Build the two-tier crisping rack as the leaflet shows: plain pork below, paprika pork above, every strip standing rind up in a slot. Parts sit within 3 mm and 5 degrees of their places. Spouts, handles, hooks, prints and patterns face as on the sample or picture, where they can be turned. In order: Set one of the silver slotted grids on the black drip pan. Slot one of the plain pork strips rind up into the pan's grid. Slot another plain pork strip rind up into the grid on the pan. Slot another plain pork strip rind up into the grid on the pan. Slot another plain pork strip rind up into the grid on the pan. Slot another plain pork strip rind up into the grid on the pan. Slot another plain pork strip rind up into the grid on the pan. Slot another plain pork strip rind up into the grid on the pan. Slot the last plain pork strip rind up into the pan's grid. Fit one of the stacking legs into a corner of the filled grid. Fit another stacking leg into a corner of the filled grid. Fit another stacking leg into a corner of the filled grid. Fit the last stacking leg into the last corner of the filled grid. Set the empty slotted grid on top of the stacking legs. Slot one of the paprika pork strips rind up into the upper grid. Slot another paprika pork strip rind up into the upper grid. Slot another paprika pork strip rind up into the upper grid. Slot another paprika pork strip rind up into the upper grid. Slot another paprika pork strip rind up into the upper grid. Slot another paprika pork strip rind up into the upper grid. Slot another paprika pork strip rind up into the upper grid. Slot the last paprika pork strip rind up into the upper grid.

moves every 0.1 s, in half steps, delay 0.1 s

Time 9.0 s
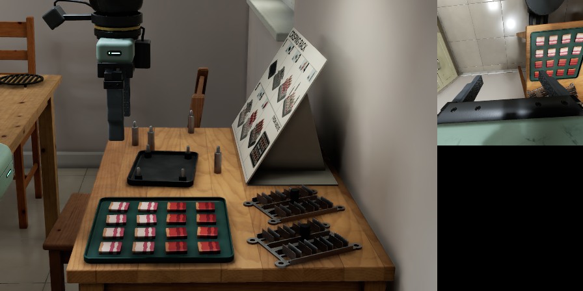C518 R466572487500600500494500600110e395502543

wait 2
R500502500e501492498
Re502482499
Re503474497
Re504472495
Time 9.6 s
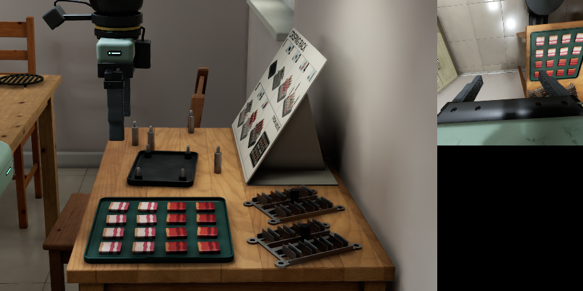C518 R466572487500600500494500600110e395501542

Re504468495
Re504468495
Re504470495
Re506472495
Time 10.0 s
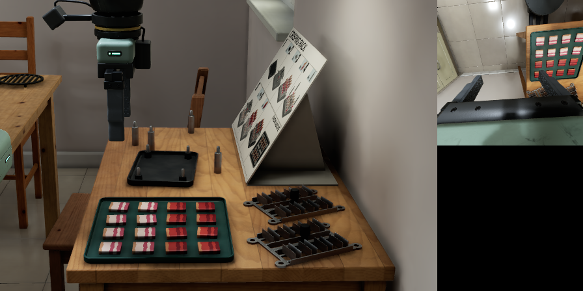C518 R466572487500600500494500600110e396494541

R500498500e503478497
Re502486499
hold
hold
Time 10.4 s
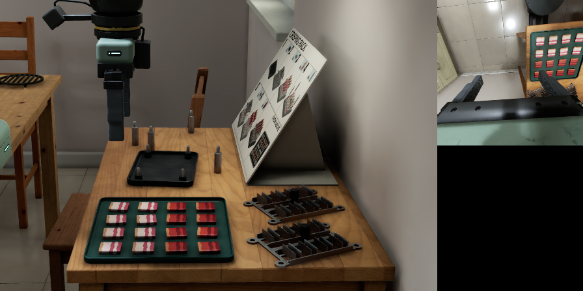C518 R466572487500600500494500600110e397489541

R509504511499504502460
R522510525498510501460
R539518547498512499460
R551526563500510500462
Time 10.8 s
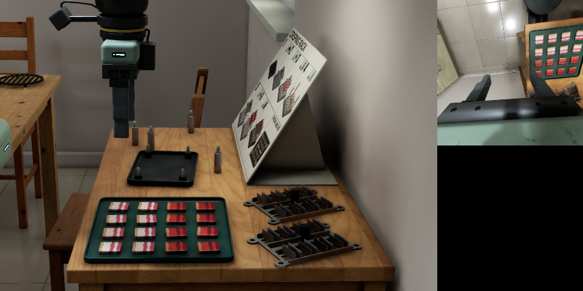C518 R468573490499600499498501600070e398489542

R558530571502508501500
R562532574502508499500
R563534577503508497500
R563534577503506497500
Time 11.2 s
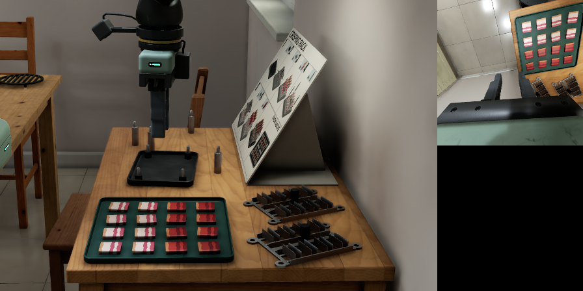C518 R480580505499600500505500600032e405491545

R562534574503506497500
R562534574503506497500
R562536574505504497500
R562536574506504495500
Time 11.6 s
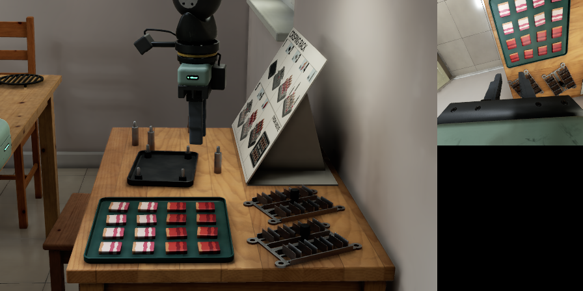C518 R494587521502600502510498599032e414495548

R562536574504504495500
R559538576504504495500
R560540574504504495500
R560540572503504497500
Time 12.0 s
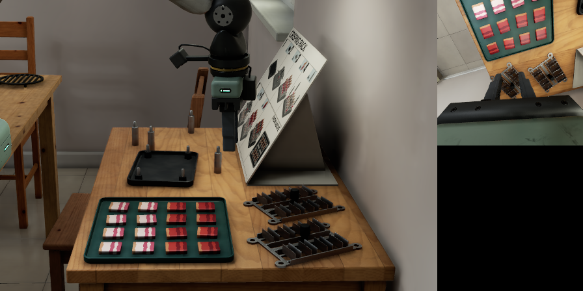C518 R508596538505600505513494599032e424502552

R562540572501506496500
R560542574502506494500
R558542571499504496500
R557544569497504495500
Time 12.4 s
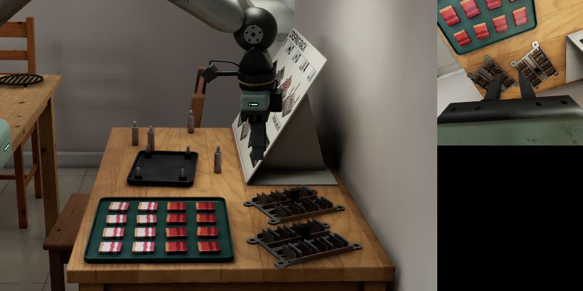C518 R520604552507600506517492598032e435511558

R557550569497506495500
R554552566495508494500
R548554558493508496500
R539552547493506496500
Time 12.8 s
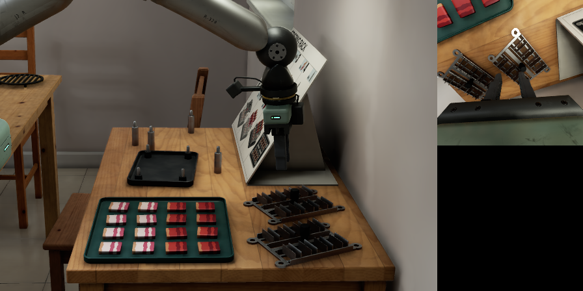C518 R535616569511599504521494598032e445523567

R525542528493506496500
R513532514492506498500
R505516506494502498500
hold
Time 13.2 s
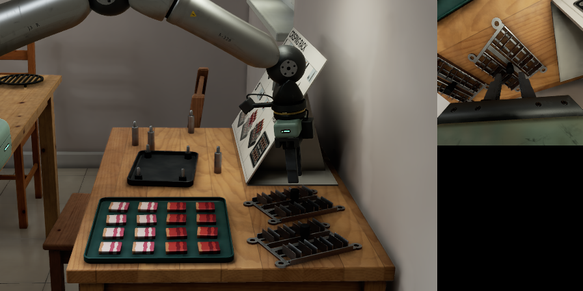C518 R541625576513599497526499597032e450532575

hold
R500500500
R500504500
R501518498
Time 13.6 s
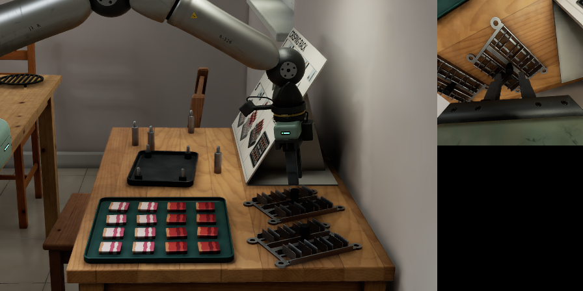C518 R541626577513599496526500597032e450532576

R501530496
R501532498
R500526500
R500518500
